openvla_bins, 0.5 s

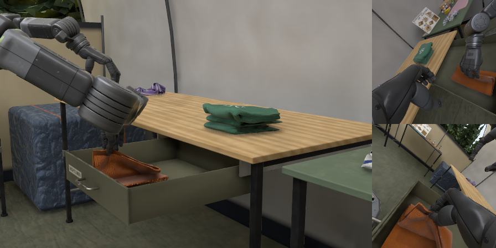R -240 80 1305, -13 92 38, -52 -39 76, 0, tips 15 40 124, 21 49 125, 3 47 125, -12 47 122, -28 49 109. L -278 -127 1411, 9 98 16, -99 8 10, 50, tips 15 -14 124, 21 -79 125, 4 -80 125, -13 -80 122, -27 -82 109. Base. Camera 1062, 0 -98 -18

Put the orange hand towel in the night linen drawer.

121 118 139 121 129 123 0 128 128 128 128 128 128 128 128 128 128 128 128 128 128 128 128 128 128 128 128 128 134 128 128 128 128 128 128 128 128 128 128 128 128 128 128 128 128 128 128
